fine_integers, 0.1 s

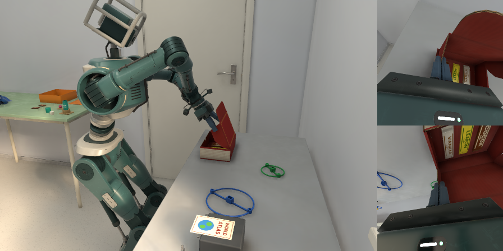R 469 11 159, 56 -8 -83, 15 99 0, 1. L 488 206 139, 80 -11 -59, -12 -99 2, 1. Base. Camera 491 -1199 611, -11 93 -34, 99 12 -1
46860,1130,15921,1955,25358,-555,84,48751,20554,13927,27421,-1551,13803,100,0,0,0

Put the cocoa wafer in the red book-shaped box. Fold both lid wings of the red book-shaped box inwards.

44940,1303,13918,2636,23012,-566,0,47477,20950,11837,25744,-321,16686,0,10,-2,-1
